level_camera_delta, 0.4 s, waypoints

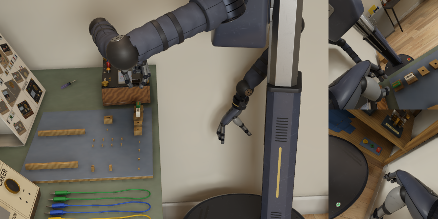R 260 1125 2025, 33 94 -4, -93 33 12, 96, tips 15 -12 123, 21 106 124, 4 106 125, -13 107 122, -28 104 102. L -122 728 1700, 0 100 0, -100 0 -7, 19, tips 15 -30 124, 24 -64 125, 6 -64 125, -10 -40 65, -21 -39 59. Base. Camera 1658, -2 44 90, 100 4 0

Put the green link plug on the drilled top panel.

R500500500t500500500i500500500r500500500 L505552490499503500503t500502501i500499501m500498501r500500501l500500501 B500500500
